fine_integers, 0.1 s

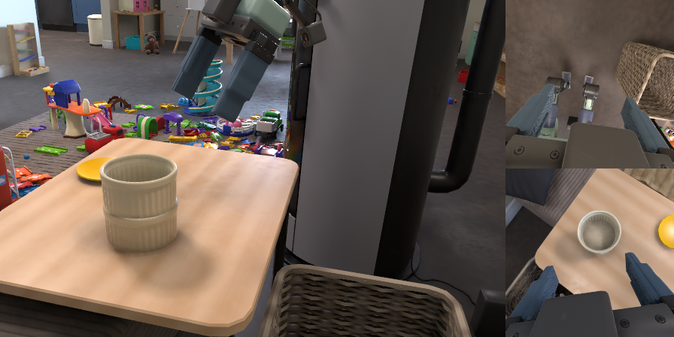R 194 -674 775, 35 -37 -86, -70 -71 2, 94. L 359 -57 848, 0 0 -100, 0 -100 0, 94. Camera 682 -516 902, -90 -18 -39, -21 98 5
19425,-67374,77495,26276,-10734,7117,9400,35909,-5656,84777,31414,1,5,9400

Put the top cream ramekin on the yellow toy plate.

19894,-67863,77473,26061,-11040,7509,9400,35907,-5644,84778,31415,0,2,9400
